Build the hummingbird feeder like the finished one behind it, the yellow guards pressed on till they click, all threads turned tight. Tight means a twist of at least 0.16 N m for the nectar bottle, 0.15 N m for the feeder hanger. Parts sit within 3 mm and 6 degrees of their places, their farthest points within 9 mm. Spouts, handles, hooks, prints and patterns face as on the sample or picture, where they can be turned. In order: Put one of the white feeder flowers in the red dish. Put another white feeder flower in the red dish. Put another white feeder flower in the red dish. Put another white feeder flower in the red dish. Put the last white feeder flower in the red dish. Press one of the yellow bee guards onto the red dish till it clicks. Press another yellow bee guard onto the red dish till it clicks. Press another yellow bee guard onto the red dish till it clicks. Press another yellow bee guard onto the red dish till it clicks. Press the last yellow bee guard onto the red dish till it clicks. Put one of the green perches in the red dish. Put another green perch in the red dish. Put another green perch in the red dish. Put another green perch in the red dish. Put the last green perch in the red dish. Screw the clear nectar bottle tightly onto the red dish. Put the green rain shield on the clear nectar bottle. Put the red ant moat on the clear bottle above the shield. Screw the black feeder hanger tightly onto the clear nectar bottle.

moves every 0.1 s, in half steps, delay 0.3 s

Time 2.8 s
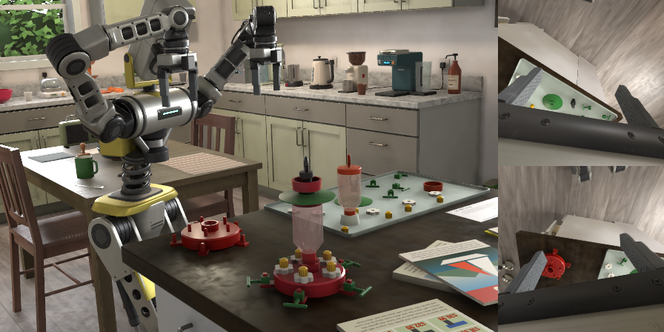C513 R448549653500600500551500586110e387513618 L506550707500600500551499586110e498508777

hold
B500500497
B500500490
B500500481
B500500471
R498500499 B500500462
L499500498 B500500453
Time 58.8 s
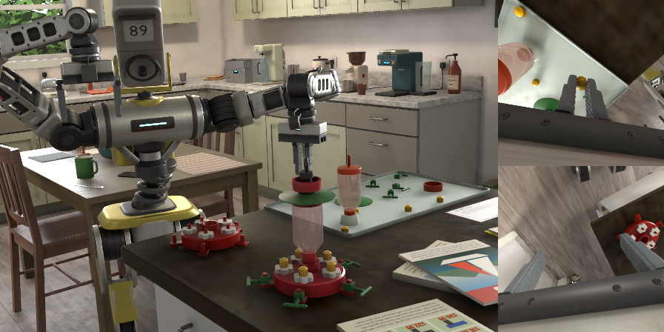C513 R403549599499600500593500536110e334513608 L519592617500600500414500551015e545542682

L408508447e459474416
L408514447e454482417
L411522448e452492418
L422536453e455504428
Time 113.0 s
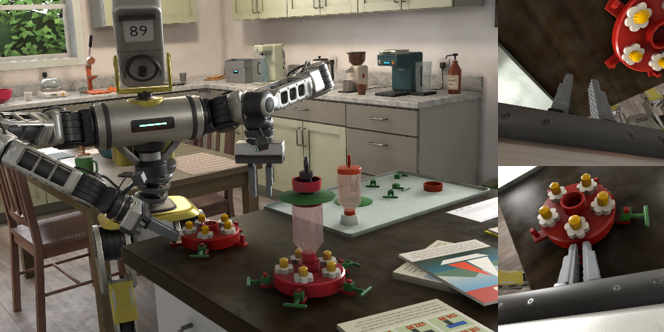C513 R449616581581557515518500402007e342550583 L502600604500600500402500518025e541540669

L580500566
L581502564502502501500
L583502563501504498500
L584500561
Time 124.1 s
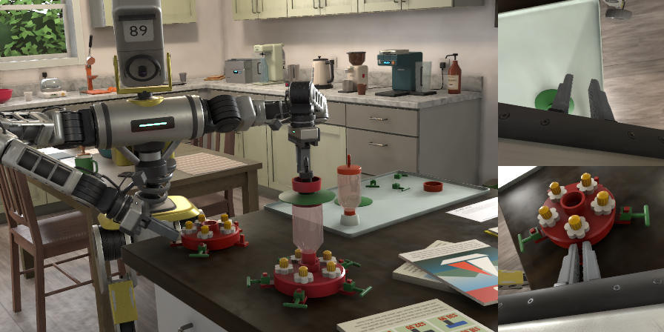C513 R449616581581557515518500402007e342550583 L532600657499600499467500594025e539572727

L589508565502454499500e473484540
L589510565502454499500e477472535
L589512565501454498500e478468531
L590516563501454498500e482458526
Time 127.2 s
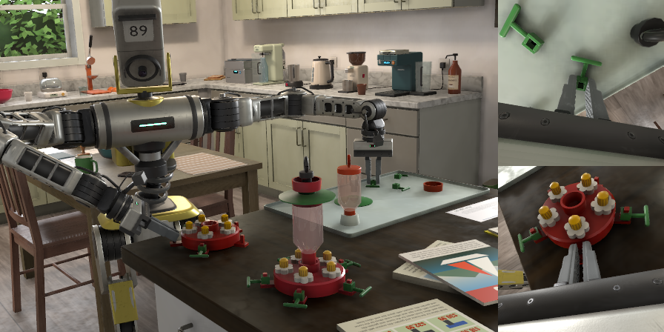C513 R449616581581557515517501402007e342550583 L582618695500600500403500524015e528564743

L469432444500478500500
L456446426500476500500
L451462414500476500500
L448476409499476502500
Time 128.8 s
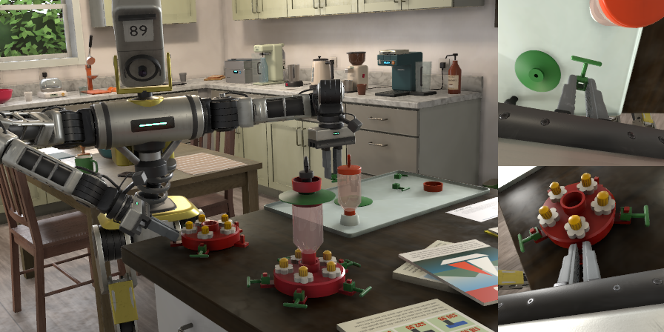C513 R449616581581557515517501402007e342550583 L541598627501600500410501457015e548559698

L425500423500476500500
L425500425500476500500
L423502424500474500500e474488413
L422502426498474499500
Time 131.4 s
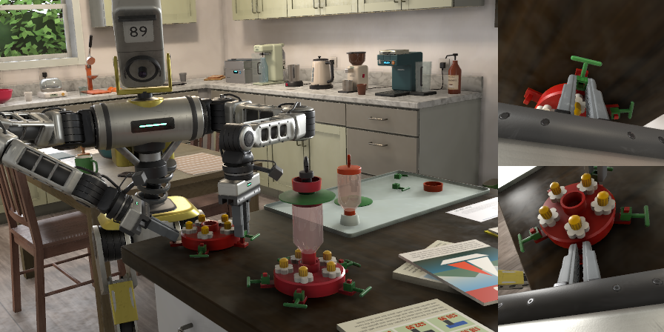C513 R449616581581557514517501402007e342550583 L486614574500600499454500411015e523563636

L501524502
L501524502
hold
L502514501
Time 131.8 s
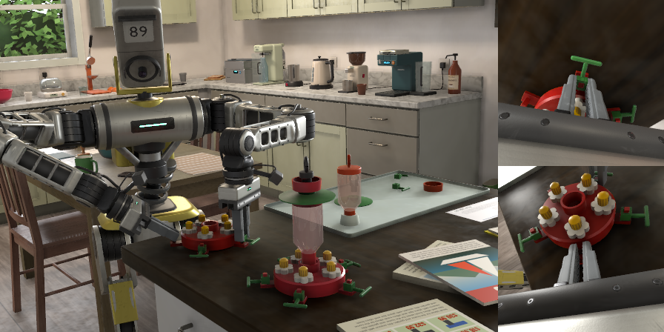C513 R449616581581557514517500402007e342550583 L486617574500600499454500411015e523564636

hold
hold
L502508501
L502502501500500500510
L502500501
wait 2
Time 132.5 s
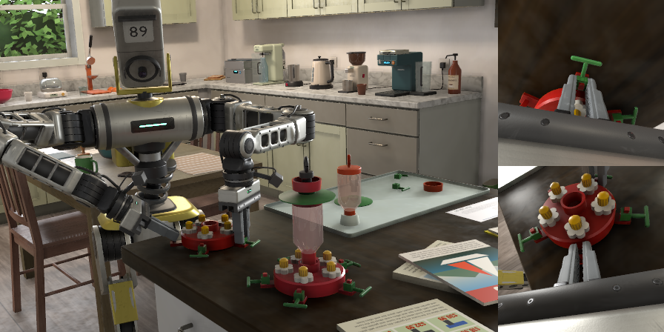C513 R449616581581557514517500402007e342550583 L486618574500600499454500411020e524564636

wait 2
L500484500
L501466502500502500500
L510452514500508500500
L525448528500516500500
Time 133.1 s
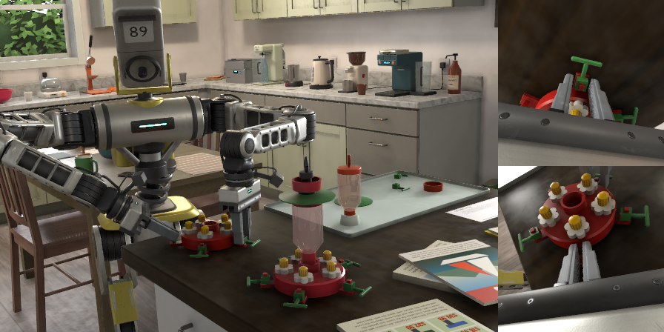C513 R449616581581557515518500402007e342550583 L486618574500600499454500411025e524564636

L544454549502522501500
L559464568502528501500
L568476577500530500500
L570482578500528500500
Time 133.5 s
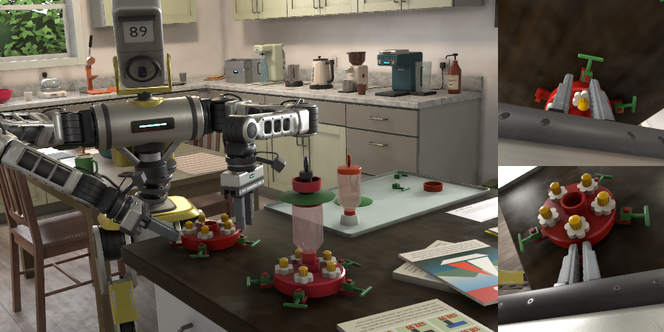C513 R449616581581557515518500402007e342550583 L490607579500600499447500415025e529559642

L570486580501528498500
L570490580501530498500e541492592
L572494580502530501500
L572494580502528501500
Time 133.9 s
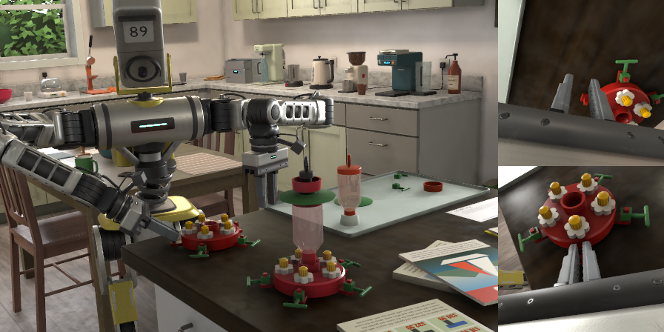C513 R449616581581557515517500402007e342550583 L505602595500600499430500429025e541558661

L570496580502528501500
L570496578500530500500
L570498578500530500500
L572498580502530499500
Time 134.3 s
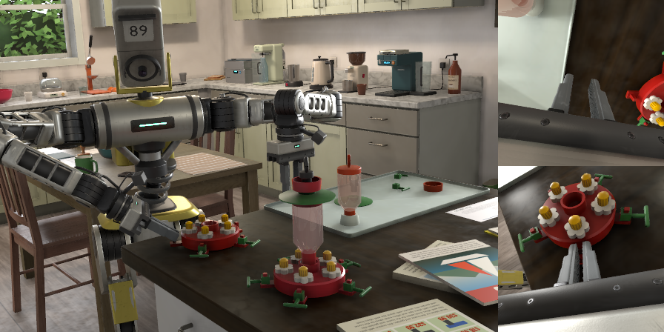C513 R449616581581557515518500402007e342550583 L521600613500600499416500446025e548559682

L572500580502530499500
L570500578500530500500
L570500578500530500500
L572500578501528498500
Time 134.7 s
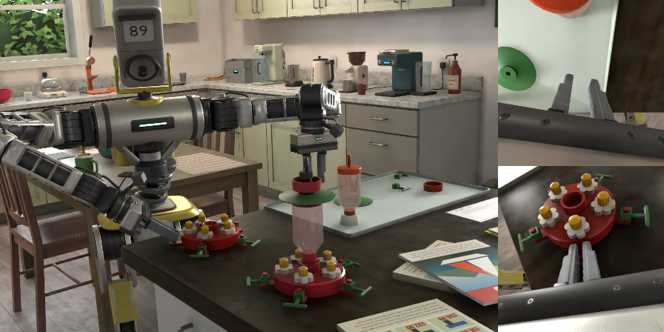C513 R449616581581557515517500402007e342550583 L536600631500600500406500467025e547560703

L572502580501528498500
L570502580500530500500
L572504578500530500500
L572504578501530498500e478508545
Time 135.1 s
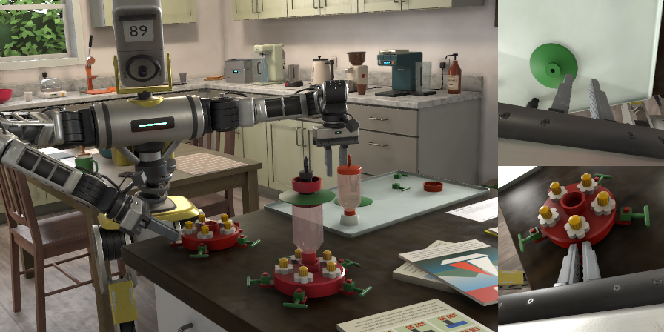C513 R449616581581557515517500402007e342550583 L552600648500600500401500488025e542561720

Re504492499 L570504580501530498500e479510535
L570506580500530500500
L572508578502530501500
L572510578502530499500
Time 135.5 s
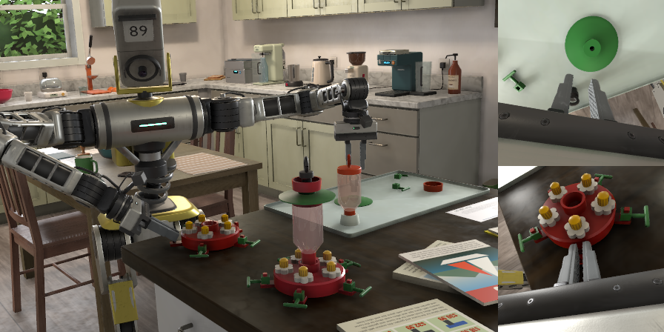C513 R449616581581557515517500402007e342550583 L568601666500600499401500510025e537562731

L570510578501530498500
L570512580501530498500
L570516580501530498500e502502499
L569522575501530498500e506504494
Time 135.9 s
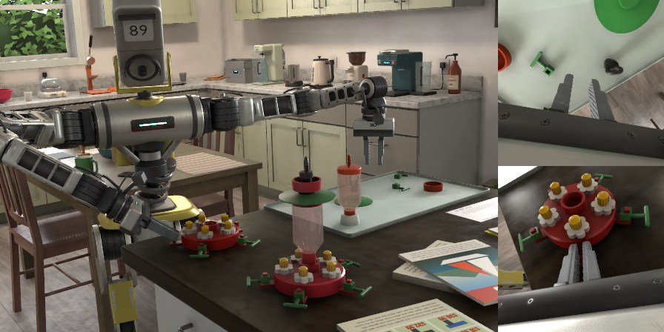C513 R449616581581557515518501402007e342549583 L583602683499600500405500532025e534562735

L565530568501530498500e513500485
L557536561501526498500e512498483
L538536541501520498500e510500486
L519532518501514498500e506502494
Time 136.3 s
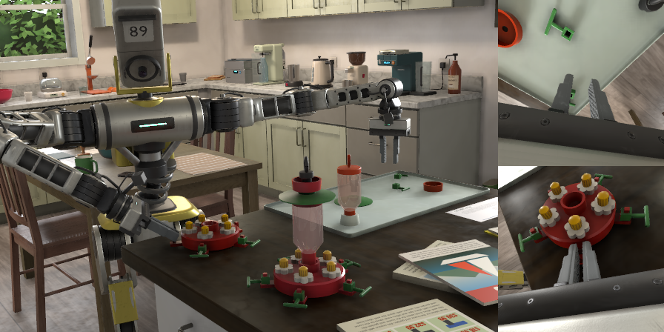C513 R449616581581557515517500402007e342549583 L599607701500600500415500552025e535562733

L507520504e503500497
L502506501500502500500e500500500
Le500500500
hold
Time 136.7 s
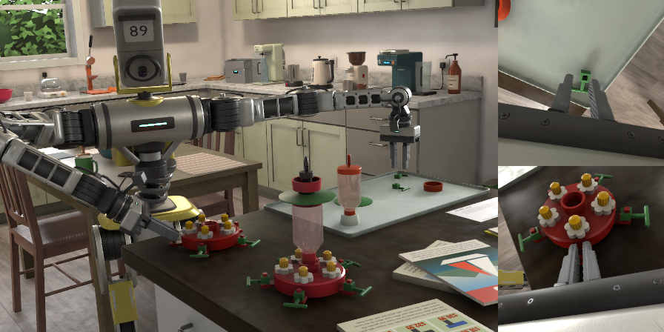C513 R449616581581557515518501402007e342549583 L606614709500600500422500563025e537562731

L499502498
L494512500502492501500
L489520503502484501500
L493524504500488500500
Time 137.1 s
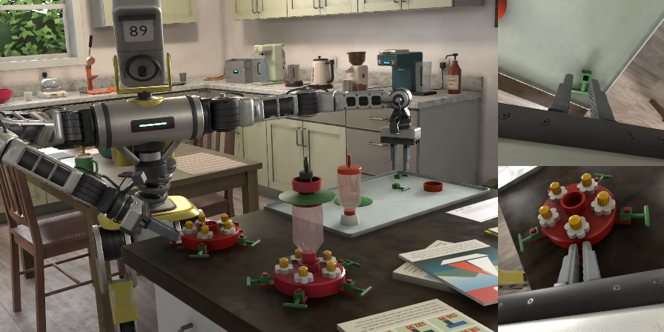C513 R449616581581557515517500402007e342549583 L606614709500600500422500563025e537562731

L497524503
L498516501
hold
L500500500
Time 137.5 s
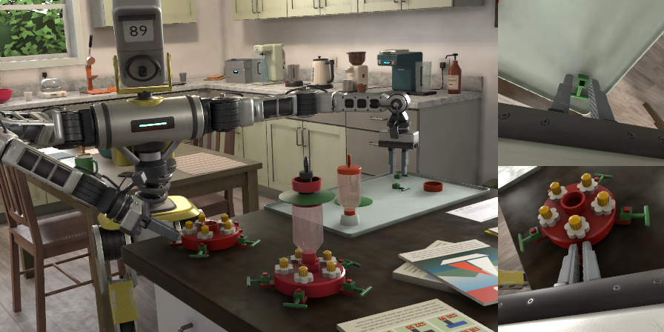C513 R449616581581557515517501402007e342549583 L604619709500600500418500557025e536562733

L502500501500500500482
hold
hold
hold
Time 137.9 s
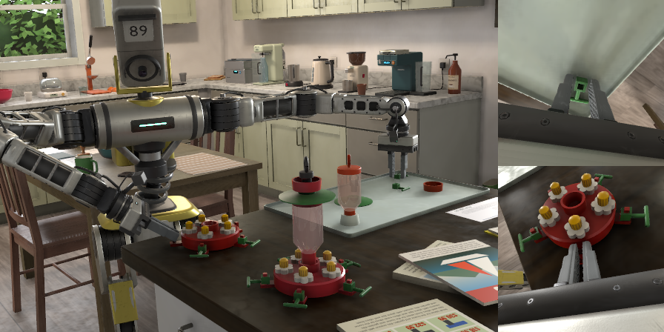C513 R449616581581557515517501402007e342549583 L604620709500600500418500557024e536562733

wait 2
L497486495
L491470487
L473464467500502500500
L452468444500504500500e491502516
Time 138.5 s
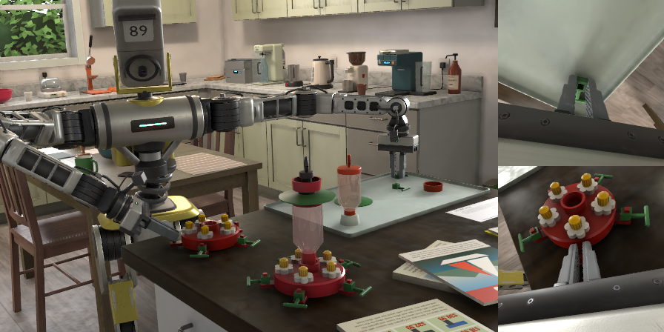C513 R449616581581557515517500402007e342549583 L604619709500600500418500557015e536562733

L441474427e492504514
L435482419499502502500e496504507
L431488416499504502500e500500500
L431492416499504502500e504500493
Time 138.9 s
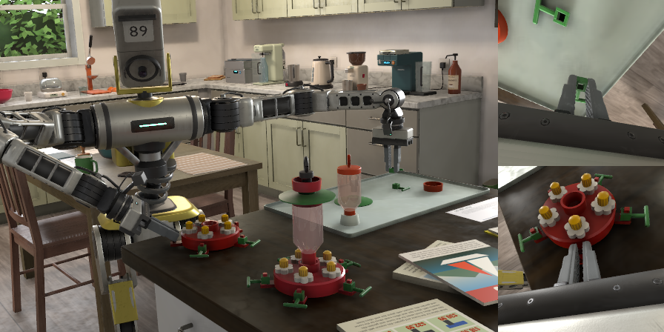C513 R449616581581557515517501402007e342549583 L595612698501600501419500558015e533562736

L431494416499504502500e510500486
L431494416e514500481
L431494416499504502500e516500474
L429496418e522498469
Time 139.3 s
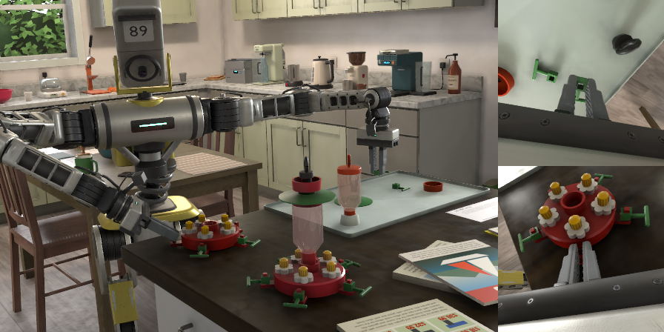C513 R449616581581557515517500402007e342549583 L580610679500600501421500561015e534562735

L428498420500504500500e521498465
L425498423e523500459
L425496425498502501500
L423494424498504501500
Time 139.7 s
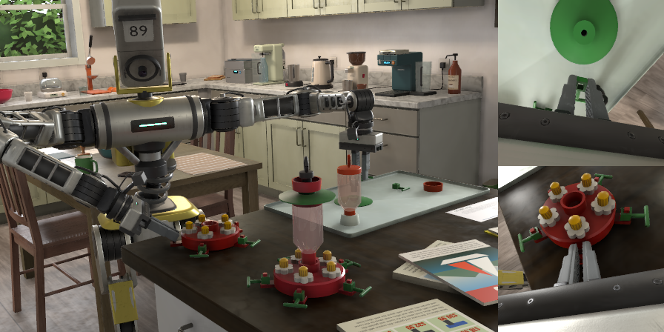C513 R449616581581557515517500402007e342549583 L564609661500600501422500563015e539562728

L420496425
L420496427500502500500
L419496431500504500500
L417496435499504502500
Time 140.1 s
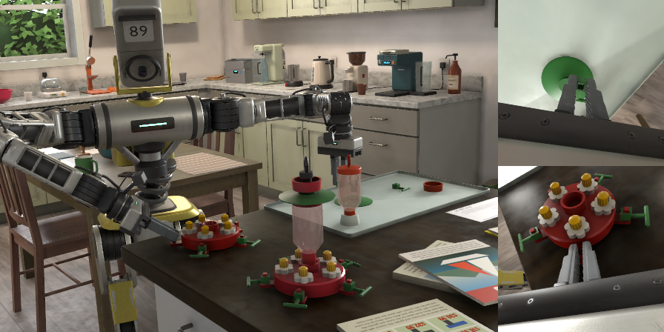C513 R449616581581557515517500402007e342549583 L547608644500600500424500565015e544561716

L415496434499504502500e511492417
L415496436e506488412
L412496438500502500500e501490406
L412496440500504500500e493494400
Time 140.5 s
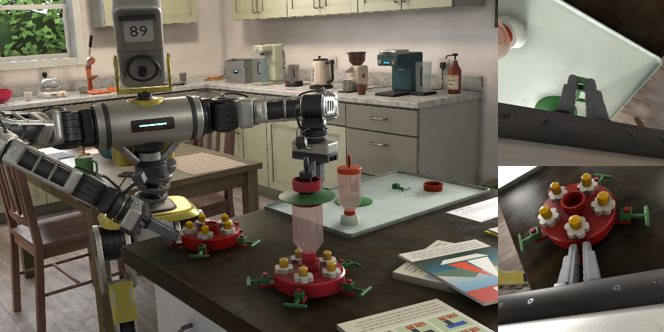C513 R449616581581557515517500402007e342549583 L529607630500600500425500567015e548561699

L412496440e487496400
L412500440499502502500e478492401
L412504440499504502500
L412504440
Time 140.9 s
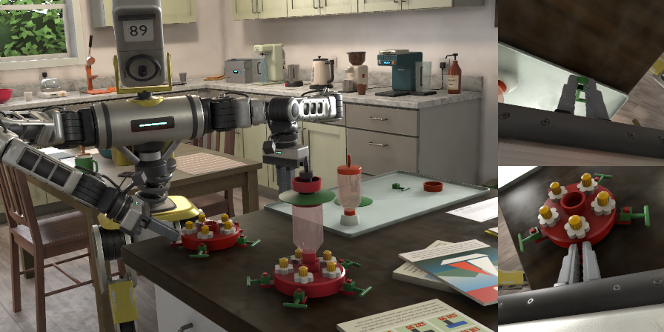C513 R449616581581557515517501402007e342549583 L509606616501600501427500568015e547559677

L416510445498502499500
L425520450498504499500
L448526465
L472526481499502502500
